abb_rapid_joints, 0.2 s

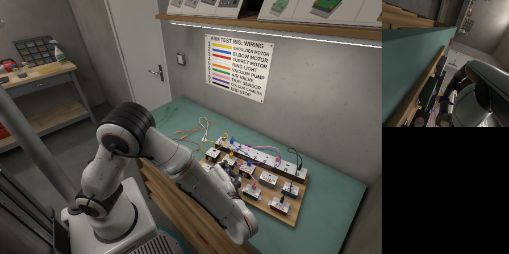R joints 45 26 119 34 108 101, 550 -105 76, 87 39 -30, -40 92 3, 1, tips 25 50 155, 26 81 157, 9 64 89, -15 62 79, -32 60 72. Torso joints 479. Base. Camera 159 -498 731, 38 70 -60, 85 -52 -7
MoveAbsJ [45.0,26.4,118.7,34.3,107.9,101.0], vmax, fine, tool0;
g_MoveTo 1.4;
Set_thumb [25.2,49.9,154.9];
Set_index [25.9,81.4,157.2];
Set_middle [9.1,63.8,88.6];
Set_ring [-14.8,61.8,79.3];
Set_little [-31.5,59.5,72.0];
Set_torso [479.4];
Set_base [0.0,0.0,0.0];

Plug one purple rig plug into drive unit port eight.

MoveAbsJ [45.0,26.9,118.8,34.4,107.7,100.7], vmax, fine, tool0;
g_MoveTo 0.0;
Set_thumb [26.2,60.0,150.8];
Set_index [27.6,71.4,152.2];
Set_middle [9.1,64.4,87.8];
Set_ring [-15.1,62.0,78.9];
Set_little [-30.8,59.4,72.3];
Set_base [-0.1,0.1,0.0];
